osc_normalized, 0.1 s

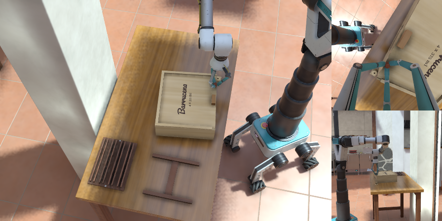R 435 -132 110, 2 0 -100, 86 -51 2, 10, tips 0 -10 199, 11 7 199, -9 6 199. Base. Camera 1033 776 1611, -18 -49 -85, -92 38 -3

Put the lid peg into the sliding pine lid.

[0.003, -0.003, -0.007, 0.000, 0.000, 0.000, 0.93, 0.000, 0.000, 0.000, 0.000, 0.000, 0.000, 0.000, 0.000, 0.000, 0.000, 0.000, 0.000]
